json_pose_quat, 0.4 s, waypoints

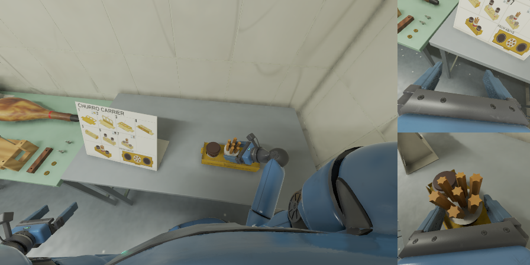R 427 -260 945, 61 50 -61, 64 -77 0, 88. L 313 469 987, 76 -9 -64, -12 -99 0, 94. Base. Camera 101 -16 1602, 58 -13 -81, -22 -98 0
{"right": {"position": [0.427, -0.260, 0.945], "rotation": [0.149, -0.845, -0.305, -0.415], "gripper": 0.088}, "left": {"position": [0.313, 0.469, 0.987], "rotation": [0.026, 0.904, -0.055, 0.423], "gripper": 0.094}, "base": [0.000, 0.000, 0.000]}

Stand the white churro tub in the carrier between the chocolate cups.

{"right": {"position": [0.425, -0.261, 0.950], "rotation": [0.148, -0.845, -0.304, -0.414]}, "left": {"position": [0.314, 0.468, 0.987]}}
